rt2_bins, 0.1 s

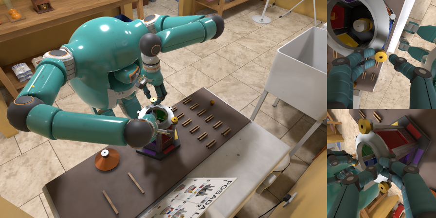R 471 -89 180, -43 52 -73, 48 -56 -68, 0, tips 0 -5 145, 12 3 146, -12 4 145. L 365 -8 191, 0 0 -100, -98 -22 0, 26, tips 0 23 146, 12 -21 147, -12 -21 146. Base. Camera 847 -362 777, -51 44 -74, 65 76 0

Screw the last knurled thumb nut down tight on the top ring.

0 128 128 128 128 128 128 255 128 128 128 128 128 128 128 128 128 128 128 128 128 129 171 201 128 128 128 128 128 128 128 128 128 128 128 128
